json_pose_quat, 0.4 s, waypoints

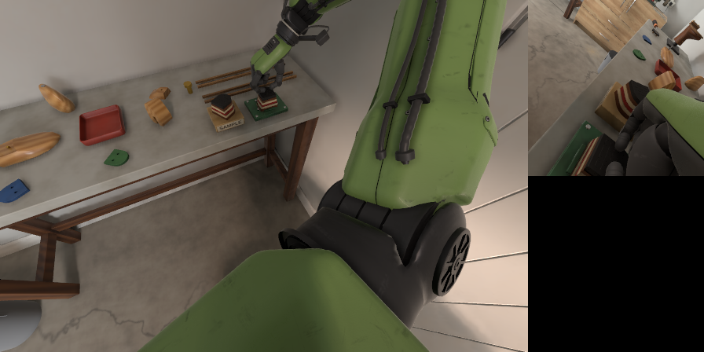R 502 -377 61, 8 -1 -100, 22 98 0, 7, tips 17 29 105, 18 60 107, 6 43 74, -10 40 66. Base. Camera 103 -43 426, 40 -33 -86, -63 -78 0
{"arm": {"position": [0.502, -0.377, 0.061], "rotation": [0.041, 0.109, 0.993, -0.003], "gripper": 0.007, "thumb": [0.017, 0.029, 0.105], "index": [0.018, 0.060, 0.107], "middle": [0.006, 0.043, 0.074], "ring": [-0.010, 0.040, 0.066]}, "base": [0.000, 0.000, 0.000]}

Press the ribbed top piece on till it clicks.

{"arm": {"position": [0.500, -0.377, 0.048], "rotation": [0.051, 0.109, 0.993, -0.004], "gripper": 0.006, "thumb": [0.017, 0.031, 0.107], "index": [0.017, 0.063, 0.107], "middle": [0.006, 0.043, 0.075], "ring": [-0.010, 0.040, 0.067]}, "base": [0.000, 0.000, 0.001]}
